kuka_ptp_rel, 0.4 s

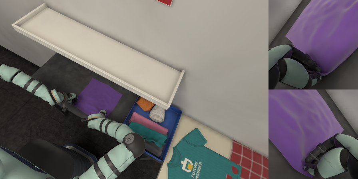R joints 102 50 -114 118 63 -62 119, 457 -114 820, -16 -2 -99, 98 13 -16, 0, tips 14 35 103, 18 47 105, 4 47 104. L joints 91 54 -101 118 65 -71 114, 458 114 821, -15 2 -99, -98 14 15, 0, tips 13 -37 102, 19 -47 105, 3 -46 104. Torso joints 217. Base. Camera 274 -325 1776, 45 11 -89, 45 -88 12

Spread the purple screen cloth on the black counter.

R: PTP_REL {A1 0.79, A2 0.50, A3 -0.91, A4 3.14, A5 -3.52, A6 -2.21, A7 4.91}
R: GRIP(17.3)
R: SET_thumb({thumb_x -0.8, thumb_y -16.1, thumb_z 3.3})
R: SET_index({index_x 0.0, index_y 12.3, index_z 2.3})
R: SET_middle({middle_x -0.6, middle_y 7.6, middle_z 1.6})
L: PTP_REL {A1 -0.23, A2 0.63, A3 0.08, A4 3.19, A5 -2.91, A6 -2.97, A7 4.13}
L: GRIP(18.3)
L: SET_thumb({thumb_x -1.0, thumb_y 16.3, thumb_z 3.4})
L: SET_index({index_x 0.1, index_y -13.3, index_z 2.0})
L: SET_middle({middle_x 0.0, middle_y -7.9, middle_z 1.4})
SET_torso({t1 -3.9})
